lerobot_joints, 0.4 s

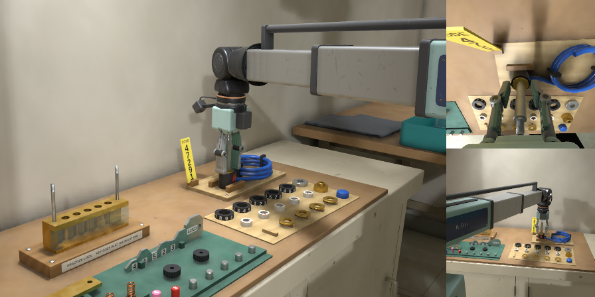R joints 23 86 197 190 0 -86 -23, 827 -328 64, 0 0 -100, 0 -100 0, 40. Torso joints 600. Base. Camera 159 579 412, 58 -77 -27, -79 -61 4
{"j1.pos": 22.9, "j2.pos": 85.5, "j3.pos": 196.6, "j4.pos": 190.0, "j5.pos": 0.0, "j6.pos": -85.7, "j7.pos": -22.9, "grip.pos": 42, "t1.pos": 599.6, "forward.pos": 0.0, "left.pos": 0.0, "turn_left.pos": 0.0}

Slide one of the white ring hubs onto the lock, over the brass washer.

{"j1.pos": 22.2, "j2.pos": 85.6, "j3.pos": 160.9, "j4.pos": 154.4, "j5.pos": 0.0, "j6.pos": -85.8, "j7.pos": -22.2, "grip.pos": 42, "t1.pos": 599.6, "forward.pos": 0.0, "left.pos": 0.0, "turn_left.pos": 0.0}
